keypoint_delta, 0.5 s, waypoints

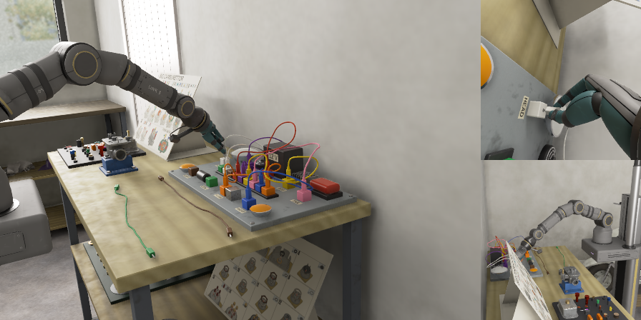R -71 316 1291, 55 84 3, 8 -8 99, 0, tips 13 31 104, 13 48 106, 5 38 54. Base. Camera 378, -2 26 96, 100 6 0

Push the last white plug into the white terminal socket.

R500516497500500500500501500t504530484i506469482m500500500 B500500500
